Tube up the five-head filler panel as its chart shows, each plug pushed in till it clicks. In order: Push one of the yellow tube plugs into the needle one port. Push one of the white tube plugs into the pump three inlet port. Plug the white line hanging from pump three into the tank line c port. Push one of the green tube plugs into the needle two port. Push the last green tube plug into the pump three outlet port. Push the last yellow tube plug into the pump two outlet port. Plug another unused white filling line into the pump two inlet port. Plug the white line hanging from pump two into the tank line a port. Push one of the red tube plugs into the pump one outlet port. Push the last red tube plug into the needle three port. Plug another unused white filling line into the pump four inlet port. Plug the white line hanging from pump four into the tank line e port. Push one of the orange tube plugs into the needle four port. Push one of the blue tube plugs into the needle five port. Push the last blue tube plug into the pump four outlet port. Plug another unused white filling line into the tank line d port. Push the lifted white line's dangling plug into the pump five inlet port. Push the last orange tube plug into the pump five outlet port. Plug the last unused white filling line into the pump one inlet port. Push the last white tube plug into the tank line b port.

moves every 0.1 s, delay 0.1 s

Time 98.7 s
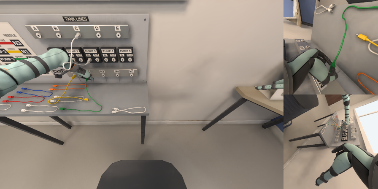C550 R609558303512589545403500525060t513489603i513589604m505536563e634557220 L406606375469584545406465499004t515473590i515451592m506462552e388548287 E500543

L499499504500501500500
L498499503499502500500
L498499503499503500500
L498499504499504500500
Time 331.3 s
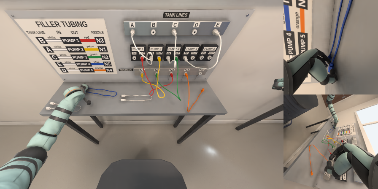C550 R609556302512588546403500525000t515531591i516548592m506537563e633566229 L394628362445580525483519403007t512475590i515446592m506463563e395607258 E500543

Li501505500
Lt502502500i500502499
Lt503496498i501506496m500500498
Lt503491496i502510494m500500497
Lt503489495i502511494
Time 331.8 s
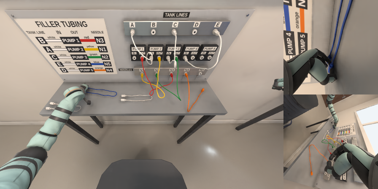C550 R609556302512588546403500525000t515531591i516548592m506537563e634566228 L394628362445580525483519403005t512474589i515450591m506463562e395607258 E500543

Lt503489496i502512494m500500497
Lm500500497
hold
Lm500500497
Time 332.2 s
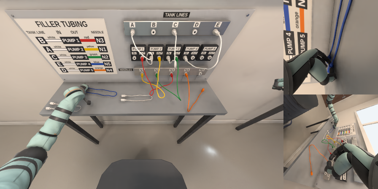C550 R609556302512588546403500525000t515531591i516548592m506537563e633566228 L394628362445580525483519403004t512473589i515450591m506463558e395607258 E500543

L498499499
L496490500
L493478500m500500498
L491463500t502493497i501508495m500500498
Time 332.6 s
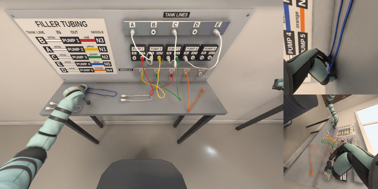C550 R609556302512588545403500525000t515531591i516548592m506537563e634566228 L393625362445580525483519403004t513473589i515450592m506463556e394605258 E500543

L489453500t502496499i501505497m500500498
L488446500m500499498
L488442499e487477514
L488441499499501500500
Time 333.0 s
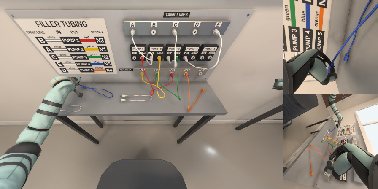C550 R609556302512588546403500525000t515531591i516548592m506537563e634566228 L389605362445580525483519403005t514473590i515450592m506462553e389597263 E500543

L489441499499503501500i501506497
L490441498499506501500i501505497
L491441498499508502500t500495498i501506497
L493440498499511502500i501505497
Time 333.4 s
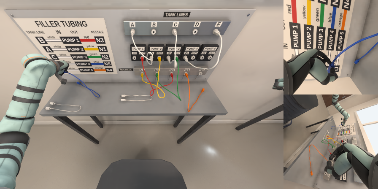C550 R609556302512588546403500525000t515531591i516548592m506537563e634566228 L384579362446579528476517404005t514473590i515450591m506462553e384584269 E500543

L495440498499512502500t500494498i501506497
L497440499499513503500t501493497i502508496
L498440499499514503500t501492496i502509495
L500440498499516503500t501490496i502510495e502462516
